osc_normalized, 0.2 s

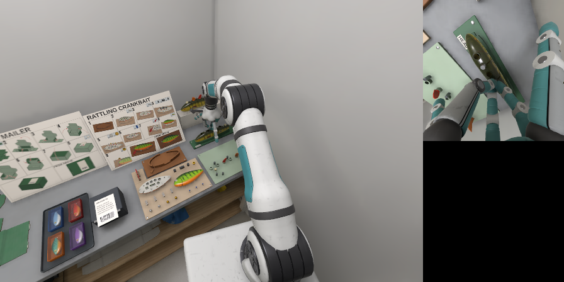R 729 -11 82, 1 0 -100, 34 -94 0, 0, tips 0 -4 146, 107 -35 135, 6 6 148, -7 4 151, -107 -35 134. Base. Camera 12 168 814, 64 -16 -75, -25 -97 0

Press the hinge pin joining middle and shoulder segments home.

[0.006, 0.001, 0.055, 0.000, 0.000, 0.000, 1.00, 0.000, 0.000, 0.000, 0.011, -0.004, -0.009, 0.000, 0.000, 0.000, 0.000, 0.000, 0.000, 0.000, 0.000, 0.000, 0.000, 0.000, 0.000]
